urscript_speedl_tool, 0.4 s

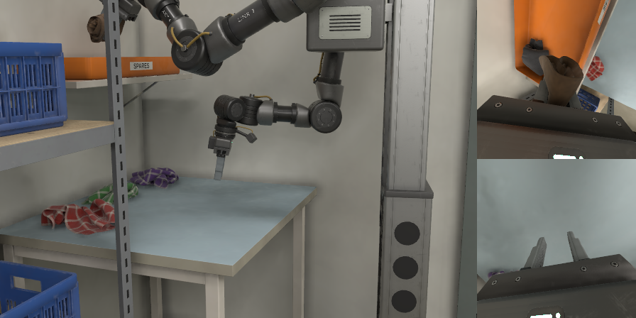R -65 355 1667, -18 98 1, -5 0 -100, 42. L -368 -70 1544, -53 81 23, 75 58 -31, 24. Base. Camera 1236, 0 18 98, 100 1 0

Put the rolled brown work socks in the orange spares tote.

speedl(in_tool([0.000, 0.000, 0.000, 0.00, 0.00, 0.00]), a=5) # right
rq_move(157) # right
speedl(in_tool([-0.005, -0.056, 0.064, -0.52, -0.01, -0.01]), a=5) # left
rq_move(203) # left
set_base([0.000, 0.000, 0.000])
